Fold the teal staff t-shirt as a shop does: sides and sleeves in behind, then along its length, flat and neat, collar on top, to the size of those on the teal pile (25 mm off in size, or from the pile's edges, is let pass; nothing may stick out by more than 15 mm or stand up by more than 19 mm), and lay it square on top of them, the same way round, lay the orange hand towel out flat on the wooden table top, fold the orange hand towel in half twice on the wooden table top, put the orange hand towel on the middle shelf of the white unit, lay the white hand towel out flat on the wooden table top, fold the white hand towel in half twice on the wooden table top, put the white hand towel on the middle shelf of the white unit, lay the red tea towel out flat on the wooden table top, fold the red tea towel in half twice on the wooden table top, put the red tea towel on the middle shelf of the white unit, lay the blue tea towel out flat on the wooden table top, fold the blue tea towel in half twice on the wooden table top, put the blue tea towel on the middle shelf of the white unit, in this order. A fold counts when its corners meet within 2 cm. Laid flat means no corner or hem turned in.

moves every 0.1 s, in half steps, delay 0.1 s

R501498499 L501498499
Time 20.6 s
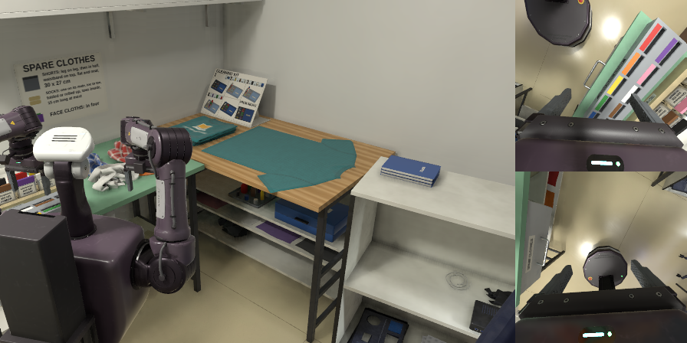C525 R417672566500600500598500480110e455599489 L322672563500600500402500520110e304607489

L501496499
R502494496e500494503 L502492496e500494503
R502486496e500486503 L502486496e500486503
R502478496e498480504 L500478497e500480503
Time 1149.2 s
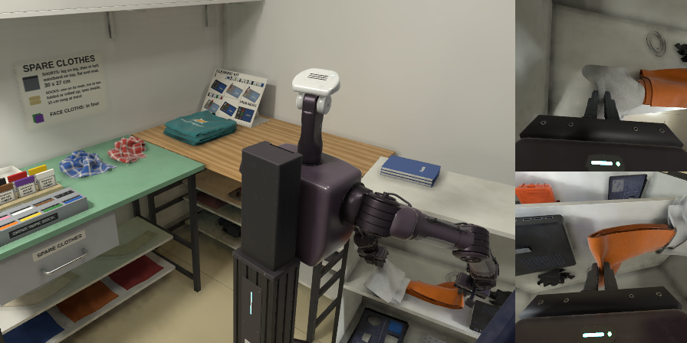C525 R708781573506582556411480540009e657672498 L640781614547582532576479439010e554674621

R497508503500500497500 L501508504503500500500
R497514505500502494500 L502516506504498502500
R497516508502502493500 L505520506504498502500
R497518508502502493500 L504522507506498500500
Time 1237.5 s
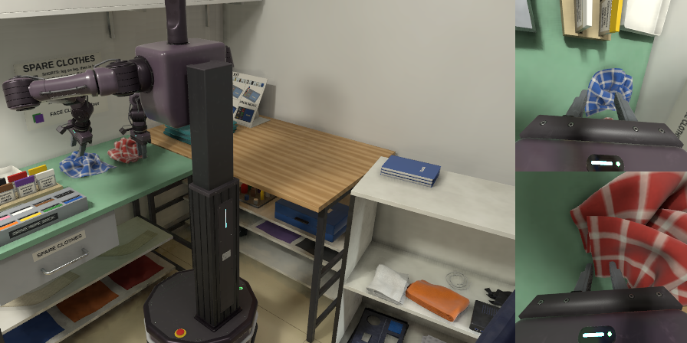C525 R368714733498600502429497570024e432607744 L321677663464588531433453557050e328592572

R498502504
R500500503501500501495
R498502504
R498502504501500501494
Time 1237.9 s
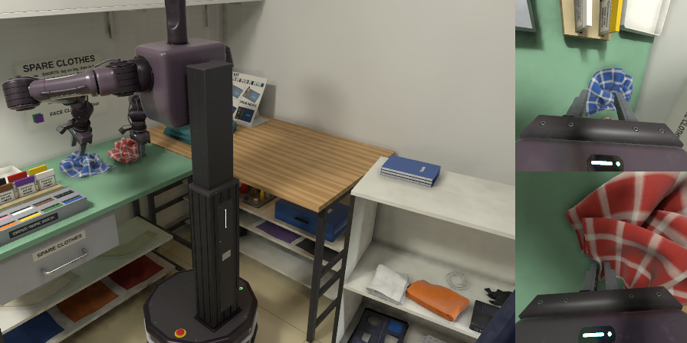C525 R367714734497600503428496570011e432607744 L321677663464588531433453557050e328592572

R495500507504500504494
R497502505504500504500
hold
hold
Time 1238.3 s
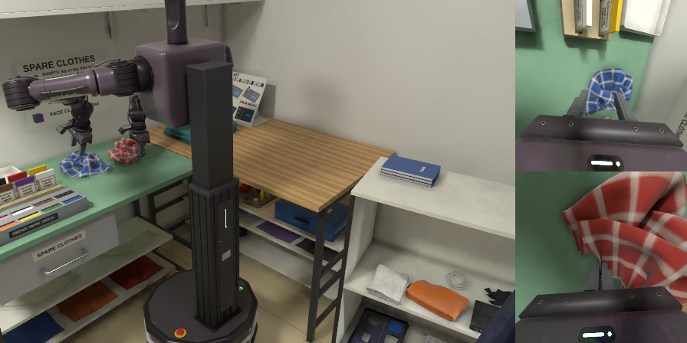C525 R366714735495600505429493570003e432607744 L321677663464588531433453557050e328592572

hold
R505490506501500501500
R509478508503498503500
R515462508501498504500
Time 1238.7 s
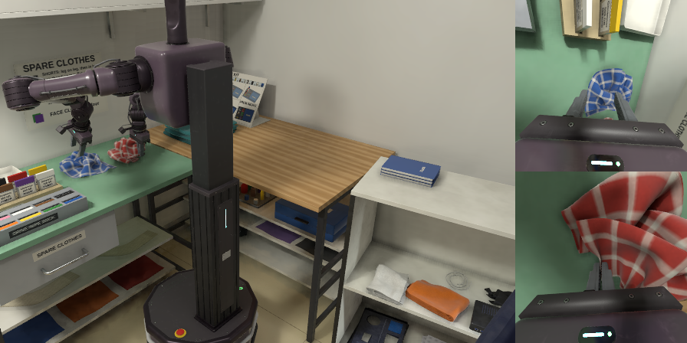C525 R366712736494600506428491569003e434606746 L321677663465588531433453557050e328592572

R521450508501498504500
R521444508504498504500
R521442505503498503500
R518440505503496503500
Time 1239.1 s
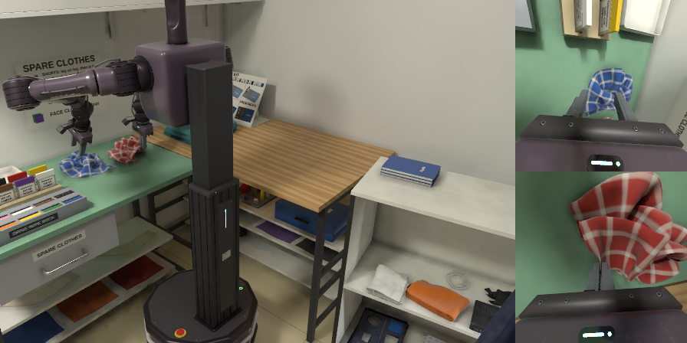C525 R371699738490599508427487567003e441600751 L321677663464588531433453557050e328592571

R517438507503496503500
R515438505503498503500
R513434502503498503500
R513432499504498502500
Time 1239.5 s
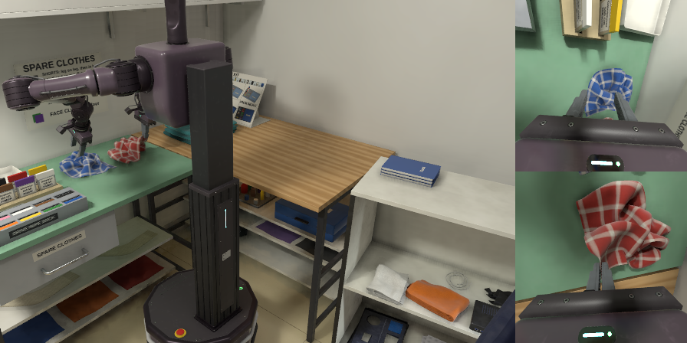C525 R373685739488599511426484566003e447594755 L321677663464588531433453557050e328592571

R511430498504498502500e512464508
R509428498507498507500e518458508
R506428498512498513500e519448507 Le497496505
R507426496515500516500e521452505
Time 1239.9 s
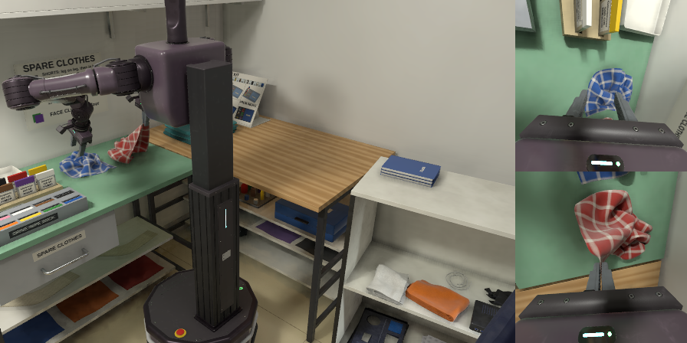C525 R375669738480596517427474563003e452584757 L321677663464588531433453557050e328591572

R507422496515500516500e521452503
R504418496516500518500e520436498
R506418495516500518500e517430493
R506414495515500516500e520428490
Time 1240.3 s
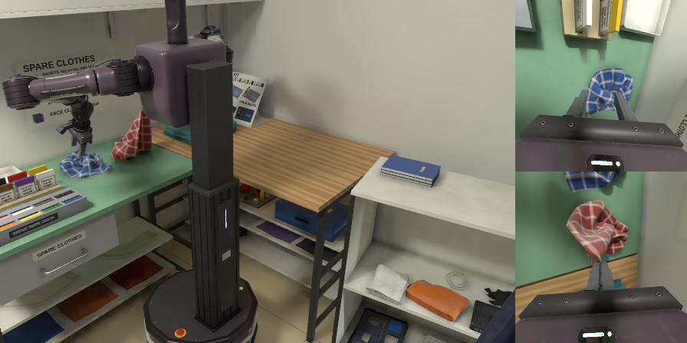C525 R376651737467590528432457559003e457571756 L321677663464588531433453557050e328591572

R504412496515500516500e519430486
R504410496515500516500e521430481
R504408496515500516500e520428474
R503406495516500518500e524432473
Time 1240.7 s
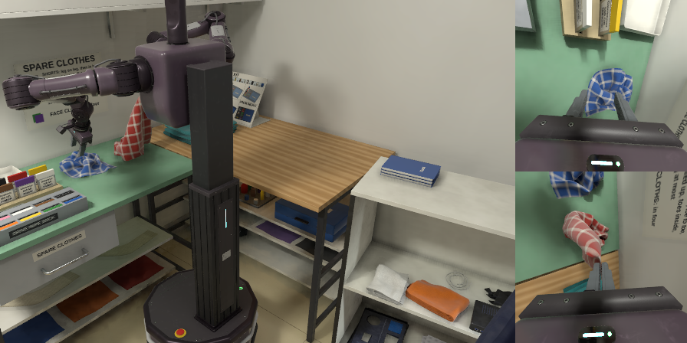C525 R376634737458583537437444554003e462555752 L321677663464588531433453557050e327591572

R505404493516500518500e527436470
R505402493516500518500e530440468
R503402495515500516500e530444465
R502420496512500513500e527452468
